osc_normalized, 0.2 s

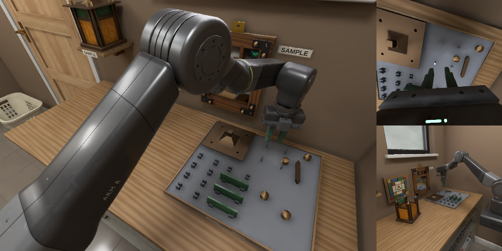R 727 -256 121, 0 1 -100, 33 -94 -1, 27. Base. Camera 187 -252 596, 64 40 -66, 51 -86 -3

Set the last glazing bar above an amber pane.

[-0.012, -0.317, -0.113, -0.008, 0.000, -0.189, 0.51, 0.000, 0.000, 0.000]
